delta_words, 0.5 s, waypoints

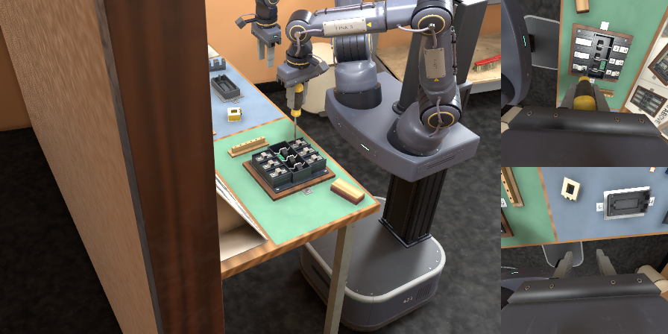R 46 887 1599, 0 100 0, -48 0 88, 45. L 124 849 1294, 0 100 0, -83 0 -56, 29. Base. Camera 1915, 0 64 77, 100 0 0

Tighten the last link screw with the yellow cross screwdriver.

R right 0 L right 1 down 6 away 1 cw 39 close 29
